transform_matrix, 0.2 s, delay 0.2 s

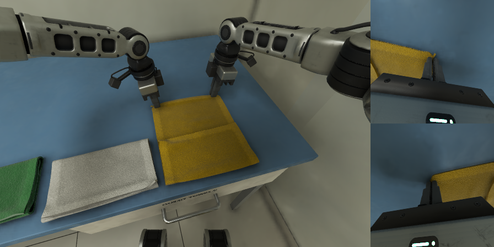R 573 -101 817, -4 13 -99, -97 -26 0, 3. L 521 99 817, 4 -13 -99, 97 25 0, 4. Base. Head 0 52. Camera 115 0 1222, 62 0 -79, 0 -100 0
right matrix: 0.256 -0.966 -0.036 0.573 -0.957 -0.258 0.133 -0.101 -0.138 0.001 -0.990 0.817; gripper: 0.003
left matrix: -0.252 0.967 0.036 0.521 0.958 0.255 -0.132 0.099 -0.137 0.001 -0.991 0.817; gripper: 0.004
base: 0.000 0.000 0.000
head: 0.001 0.906

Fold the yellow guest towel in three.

right matrix: 0.256 -0.966 -0.038 0.568 -0.957 -0.259 0.132 -0.102 -0.137 0.003 -0.991 0.831; gripper: 0.000
left matrix: -0.253 0.967 0.034 0.515 0.958 0.255 -0.132 0.098 -0.136 -0.001 -0.991 0.830; gripper: 0.006
